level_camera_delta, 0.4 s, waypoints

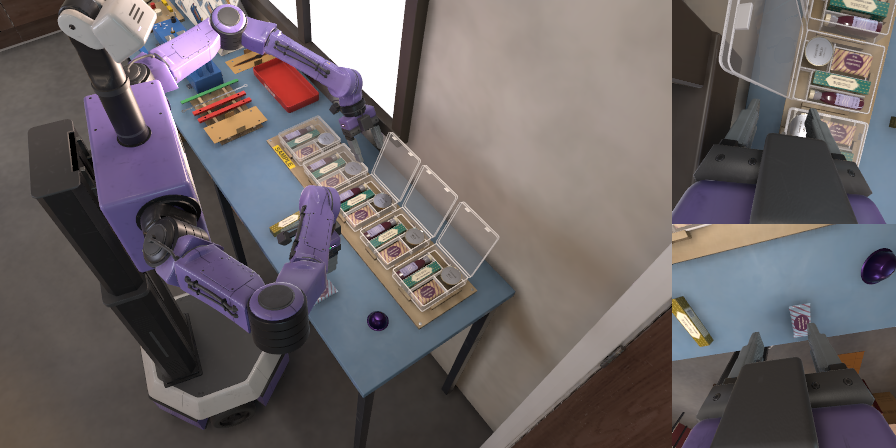R -41 1077 674, 0 100 0, 55 0 -83, 64. L 89 1084 1034, 34 87 -36, -81 8 -58, 66. Base. Camera 1186, -1 81 58, 100 1 0

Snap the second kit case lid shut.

R500500500 L508502485500500499500 B500500500
